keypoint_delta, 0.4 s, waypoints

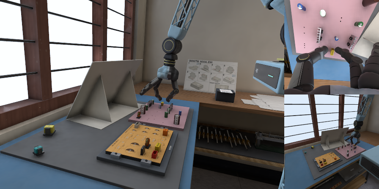R 136 251 1015, -6 100 1, -99 -7 12, 21, tips 0 -23 176, 30 124 157, 0 21 178, -30 124 157. Base. Camera 330, 1 23 97, 100 -6 0

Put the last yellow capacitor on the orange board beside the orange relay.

R502507531499501495494499512t500500500i500500500m500501500r500500501 B500500500
